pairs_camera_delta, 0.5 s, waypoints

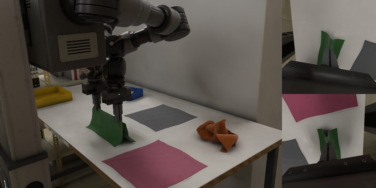R -91 97 1114, 4 96 29, -81 20 -55, 2. L -197 60 1254, 4 96 29, 81 -20 55, 2. Base. Camera 514, -4 -96 -29

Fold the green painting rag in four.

R: position x=+3 y=-28 z=-6 rotation rx=-0.1 ry=-0.1 rz=+0.1 grip=+1 | L: position x=+3 y=-29 z=-5 rotation rx=+0.1 ry=+0.0 rz=+0.1 grip=+1 | base forward=+0 left=+0 turn_left=+0.0
